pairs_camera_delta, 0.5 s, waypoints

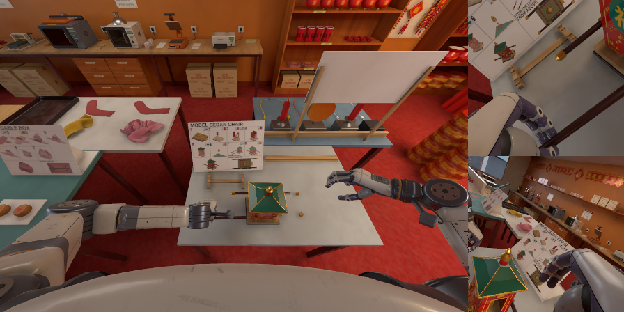R 352 119 538, -47 47 75, -65 -76 7, 44, tips 14 18 124, 24 76 125, 6 76 125, -10 40 66, -22 39 59. L -98 278 707, 0 78 63, -1 63 -78, 7, tips 15 -34 124, 23 -57 125, 6 -57 125, -10 -43 56, -22 -42 51. Base. Head 0 51. Camera 1612, 0 -63 -78

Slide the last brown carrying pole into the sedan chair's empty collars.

R: position x=-1 y=+0 z=+0 grip=+1 thumb thumb_x=+0 thumb_y=+0 thumb_z=+0 index index_x=+0 index_y=+1 index_z=+0 middle middle_x=+0 middle_y=+0 middle_z=+0 ring ring_x=+0 ring_y=+0 ring_z=-1 little little_x=+0 little_y=+0 little_z=-1 | L: position x=+9 y=+1 z=+5 rotation rx=+0.8 ry=-0.4 rz=-0.4 grip=-7 thumb thumb_x=+1 thumb_y=-10 thumb_z=-4 index index_x=-1 index_y=+4 index_z=-2 middle middle_x=-1 middle_y=+5 middle_z=-2 ring ring_x=+0 ring_y=+0 ring_z=+0 little little_x=+0 little_y=+0 little_z=+0 | base forward=+0 left=+0 turn_left=+0.0 | head pan=+0.2 tilt=-0.1
